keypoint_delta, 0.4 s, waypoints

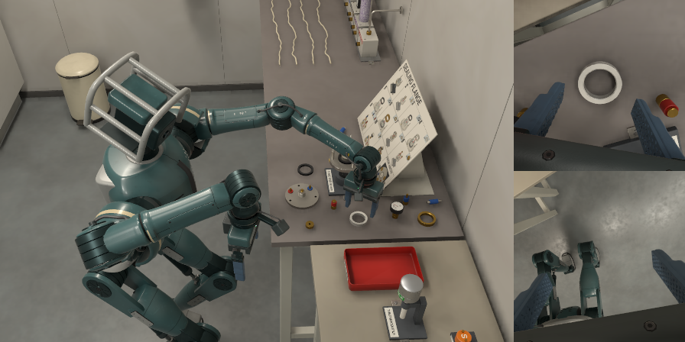R -51 979 762, 0 100 0, -23 0 -97, 110. L 288 1281 1169, 0 100 0, -84 0 54, 74. Base. Camera 1337, -2 69 73, 100 3 0

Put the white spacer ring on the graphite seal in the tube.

R500500500 L499542499 B500500500
